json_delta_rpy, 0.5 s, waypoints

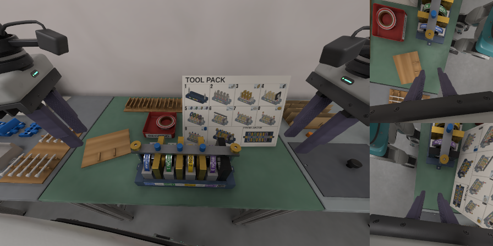R 367 -222 238, 0 0 -100, 99 14 0, 36. L 292 309 238, 0 -1 -100, -88 -47 0, 36. Base. Head 10 46. Camera 149 14 478, 69 12 -72, 17 -99 0

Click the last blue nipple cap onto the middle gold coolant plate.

{"right": {"position": {"x": 0.3, "y": -0.2, "z": -0.2}, "rotation": {"roll": -0.1, "pitch": -0.1, "yaw": 0.0}}, "left": {"position": {"x": -0.3, "y": 4.2, "z": 0.0}, "rotation": {"roll": 0.5, "pitch": 0.2, "yaw": 0.0}}, "base": {"forward": 0.2, "left": -0.1, "turn_left": 0.0}, "head": {"pan": -0.1, "tilt": 0.0}}
